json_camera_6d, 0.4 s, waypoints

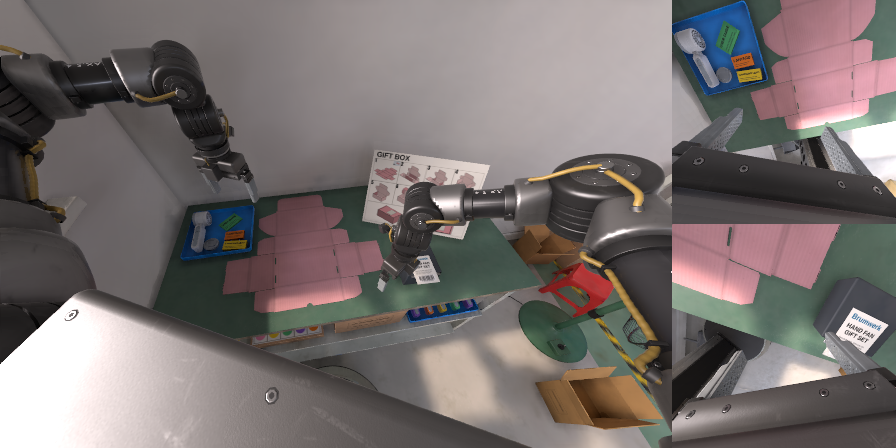R 175 150 672, 0 63 78, 73 -54 43, 110. L -276 -86 613, 0 63 78, 96 22 -18, 110. Base. Camera 1543, 0 -63 -78
{"right": {"position": [0.175, 0.150, 0.672], "rotation": [-0.689, -0.563, 0.457, 0.725, -0.536, 0.433], "gripper": 0.110}, "left": {"position": [-0.276, -0.086, 0.613], "rotation": [0.289, -0.745, 0.602, 0.957, 0.224, -0.183], "gripper": 0.110}, "base": [0.000, 0.000, 0.000]}

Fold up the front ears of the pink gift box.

{"right": {"position": [0.176, 0.151, 0.672], "rotation": [-0.689, -0.564, 0.456, 0.725, -0.536, 0.433], "gripper": 0.110}, "left": {"position": [-0.275, -0.086, 0.614], "rotation": [0.289, -0.744, 0.602, 0.957, 0.225, -0.182], "gripper": 0.110}, "base": [0.011, 0.001, 0.138]}
